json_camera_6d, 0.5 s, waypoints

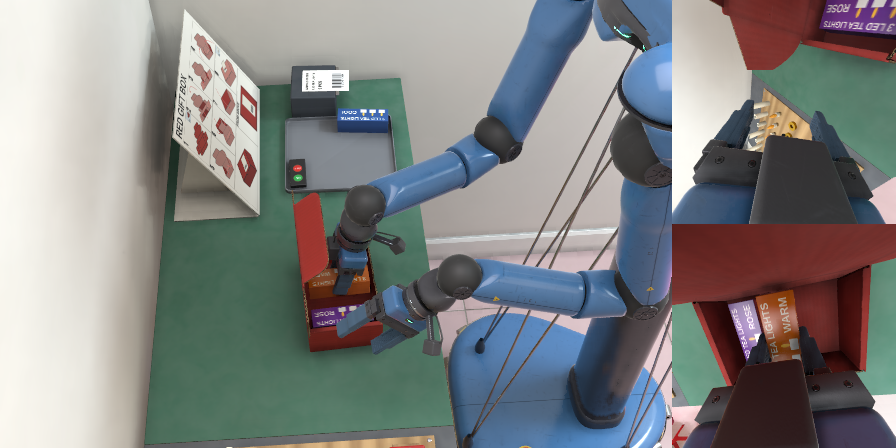R 6 110 1781, -21 64 74, -12 -76 63, 41. L 45 201 1585, -72 51 47, 68 40 61, 82. Base. Camera 1529, -3 -64 -77
{"right": {"position": [0.006, 0.110, 1.781], "rotation": [-0.970, -0.046, -0.237, -0.119, -0.763, 0.635], "gripper": 0.041}, "left": {"position": [0.045, 0.201, 1.585], "rotation": [-0.118, -0.761, 0.637, 0.682, 0.404, 0.610], "gripper": 0.082}, "base": [0.000, 0.000, 0.000]}

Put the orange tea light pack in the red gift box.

{"right": {"position": [0.007, 0.140, 1.818], "rotation": [-0.970, -0.047, -0.239, -0.119, -0.762, 0.636], "gripper": 0.039}, "left": {"position": [0.045, 0.201, 1.585], "rotation": [-0.118, -0.761, 0.638, 0.682, 0.405, 0.610], "gripper": 0.082}, "base": [0.000, 0.000, 0.000]}
